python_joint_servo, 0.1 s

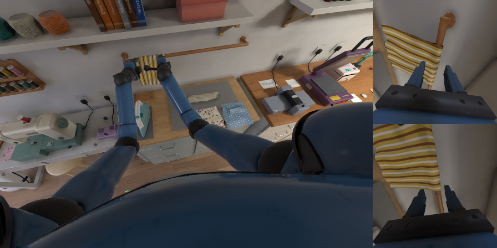R joints -20 38 74 -28 -44 117, 821 -29 1223, 95 0 -31, 31 0 95, 47. L joints -4 34 80 14 -44 -100, 823 117 1223, 92 -24 -31, 31 -1 95, 47. Torso joints 807. Base. Camera 94 -18 1715, 46 -11 -88, -23 -97 0
right.servo_j([-0.345, 0.666, 1.285, -0.484, -0.771, 2.038])
right.gripper.move(0.047)
left.servo_j([-0.078, 0.599, 1.401, 0.253, -0.760, -1.738])
left.gripper.move(0.047)
torso.move(0.807)
base.move(0.000, 0.000, 0.000)

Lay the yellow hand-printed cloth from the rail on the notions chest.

right.servo_j([-0.347, 0.667, 1.284, -0.486, -0.771, 2.039])
left.servo_j([-0.076, 0.598, 1.402, 0.254, -0.760, -1.739])
